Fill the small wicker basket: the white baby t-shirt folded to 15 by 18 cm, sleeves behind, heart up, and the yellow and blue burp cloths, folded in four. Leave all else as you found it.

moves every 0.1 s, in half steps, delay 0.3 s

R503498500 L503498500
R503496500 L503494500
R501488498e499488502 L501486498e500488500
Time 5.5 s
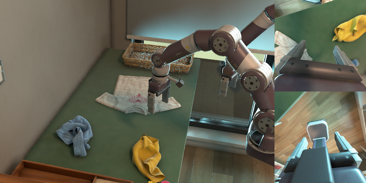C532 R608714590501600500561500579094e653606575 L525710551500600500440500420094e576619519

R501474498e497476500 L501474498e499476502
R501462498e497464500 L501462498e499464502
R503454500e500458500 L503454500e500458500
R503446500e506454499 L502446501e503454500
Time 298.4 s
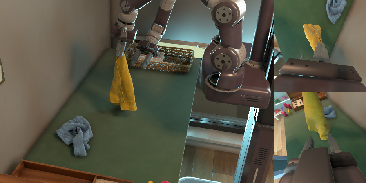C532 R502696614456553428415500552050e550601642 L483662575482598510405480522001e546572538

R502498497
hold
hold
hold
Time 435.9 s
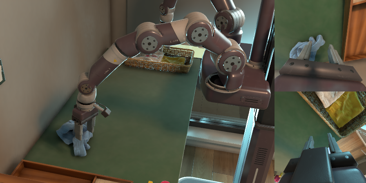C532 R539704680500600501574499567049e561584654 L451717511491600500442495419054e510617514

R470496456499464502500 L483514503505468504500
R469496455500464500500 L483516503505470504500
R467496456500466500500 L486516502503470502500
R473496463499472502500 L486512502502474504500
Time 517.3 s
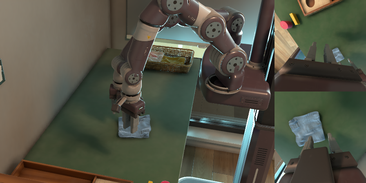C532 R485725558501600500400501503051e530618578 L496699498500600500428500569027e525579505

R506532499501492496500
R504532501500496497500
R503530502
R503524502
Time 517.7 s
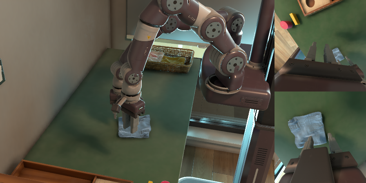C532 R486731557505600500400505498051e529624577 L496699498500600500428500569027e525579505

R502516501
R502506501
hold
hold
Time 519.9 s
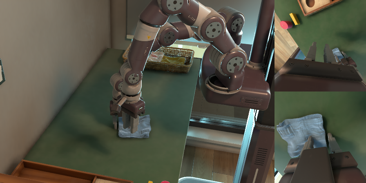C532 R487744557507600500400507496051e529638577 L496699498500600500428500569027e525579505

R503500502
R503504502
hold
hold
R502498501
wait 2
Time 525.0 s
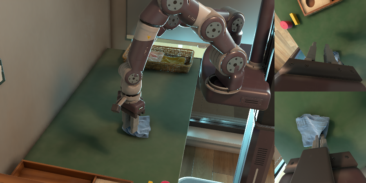C532 R496731558506600501400506496006e531619576 L496699498500600500428500569027e525579505

R512482501
R509488501
hold
R503498502
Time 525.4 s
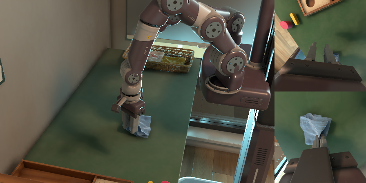C532 R498727558506600501400506496006e532614576 L496699498500600500428500569027e525579505

R503498502
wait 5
R502498504
hold
hold
hold
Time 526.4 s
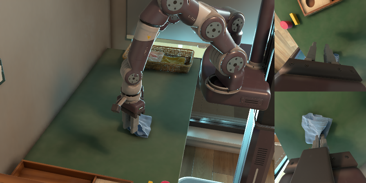C532 R499726558506600501400506496006e533612576 L496699498500600500428500569027e525579505

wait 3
R497504500
R494508501
R492514501
R487516501
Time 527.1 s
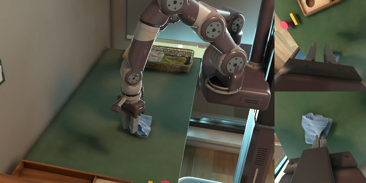C532 R499726558506600501400506496006e533612576 L496699498500600500428500569027e525579505

R489518502
R490518500
R490520500
R490518500
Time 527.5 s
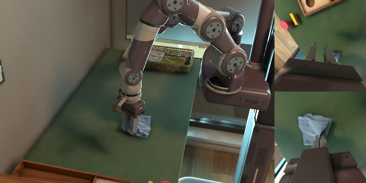C532 R496730558506600501400507496006e532616576 L496699498500600500428500569027e525579505

R490518500
R492520501
R490520503
R492520501
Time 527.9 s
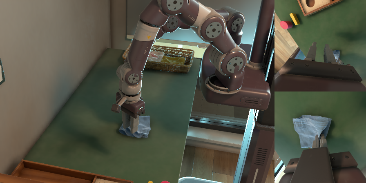C532 R493734558506600501400507496006e530622576 L496699498500600500428500569027e525579505

R494522501
R500522500
R502518501
R502510501
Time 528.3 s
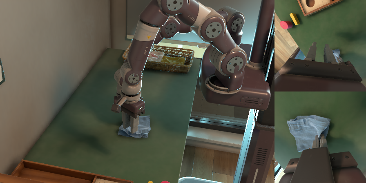C532 R491739558507600501400507496006e529628576 L496699498500600500428500569027e525579505

R503506502
hold
hold
hold
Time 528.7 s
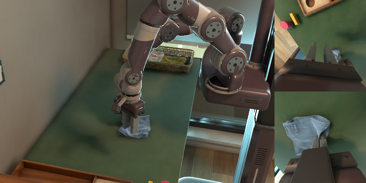C532 R491742558506600501400506496006e529632576 L496699498500600500428500569027e525579505

R497498500500500500514
R492496501500500500534
R487494501
R486494499500500500516
R487494501
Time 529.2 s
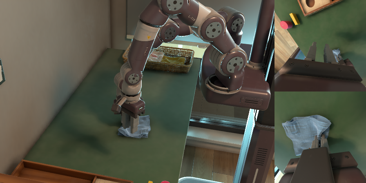C532 R491743558506600501400506496020e529633576 L496699498500600500428500569027e525579505

R490494500
R494496501
hold
hold
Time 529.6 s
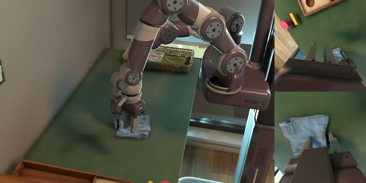C532 R487742557507600501400507496057e529635577 L496699498500600500428500569027e525579505

hold
R504502501498500499500
R506506502
R503510502
R502510501
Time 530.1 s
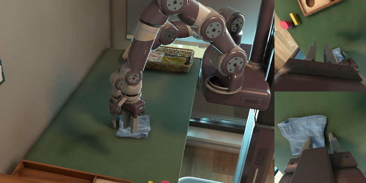C532 R486742557506600501400507496057e529636577 L496699498500600500428500569027e525579505

R502508501500500500500
R503506502
R502504501
R503504500500500500494
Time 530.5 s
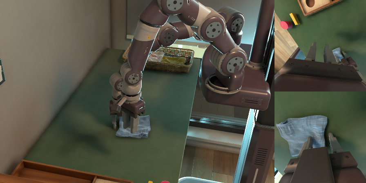C532 R487744557507600500400507496057e529638577 L496699498500600500428500569027e525579505

R504504501
R509504501500500497492
R510504503
R513504502500500497493
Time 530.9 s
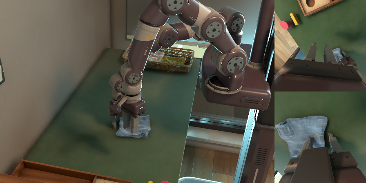C532 R487745557507600501400507496052e529639577 L496699498500600500428500569027e525579505

R516504502501500496500
R513504502501500496490
R513504502499500494490
R513504502499500494495
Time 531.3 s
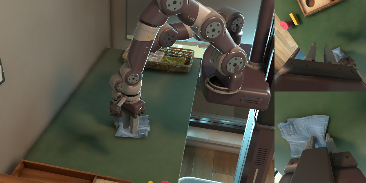C532 R487745557508600500400508496039e529639577 L495699498500600500428500569027e525579505

R513504502500500493500
R513504502500500493500
R513504502
hold
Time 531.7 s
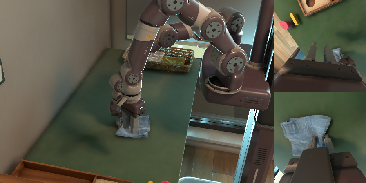C532 R489745557511599500401511496027e529639578 L496699498500600500428500569027e525579505

hold
hold
hold
hold
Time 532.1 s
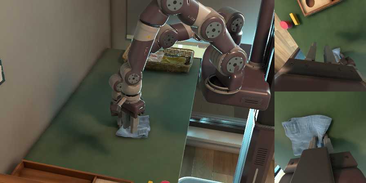C532 R489745557513599501401513496026e529640578 L496699498500600500428500569027e525579505

R513504502500500493492
R515504503501500491490
R513504502500500490493
R510504503500500490492
R509504504
R508504506501500498494
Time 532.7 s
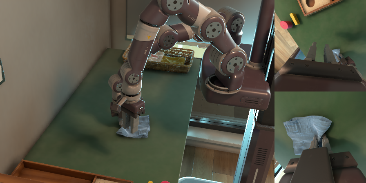C532 R490745557516599501401516496017e529641578 L496699498500600500428500569027e525579505

R506504505500500500494
R505506504500500500495
R505506504500500500495
hold
